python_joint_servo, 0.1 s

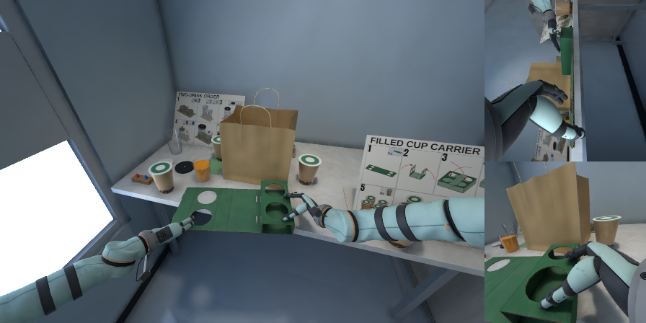R joints 98 51 -120 87 -41 -30 -131, 647 -101 64, 19 80 -56, 98 -17 9, 81, tips 14 -9 104, 18 86 105, 4 88 105. L joints 33 62 -44 99 -16 -6 38, 589 244 11, 77 0 -64, -33 85 -40, 60, tips 13 -3 105, 18 -76 105, 3 -76 105. Torso joints 175. Base. Head 4 22. Camera 195 8 550, 83 6 -56, 7 -100 -1
right.servo_j([1.709, 0.899, -2.101, 1.524, -0.720, -0.515, -2.295])
right.gripper.move(0.081)
right.move_thumb(0.014, -0.009, 0.104)
right.move_index(0.018, 0.086, 0.105)
right.move_middle(0.004, 0.088, 0.105)
left.servo_j([0.582, 1.078, -0.760, 1.731, -0.286, -0.111, 0.668])
left.gripper.move(0.060)
left.move_thumb(0.013, -0.003, 0.105)
left.move_index(0.018, -0.076, 0.105)
left.move_middle(0.003, -0.076, 0.105)
torso.move(0.175)
base.move(0.000, 0.000, 0.000)
head.move(0.070, 0.384)

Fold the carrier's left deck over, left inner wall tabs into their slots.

right.servo_j([1.693, 0.885, -2.097, 1.502, -0.736, -0.497, -2.282])
right.gripper.move(0.069)
right.move_thumb(-0.001, -0.005, 0.102)
right.move_index(0.018, 0.088, 0.105)
right.move_middle(-0.004, 0.087, 0.106)
left.servo_j([0.707, 1.123, -0.872, 1.737, -0.213, -0.176, 0.687])
left.gripper.move(0.051)
left.move_thumb(0.013, -0.007, 0.105)
left.move_index(0.018, -0.071, 0.105)
left.move_middle(0.003, -0.071, 0.105)
torso.move(0.174)
head.move(0.067, 0.384)
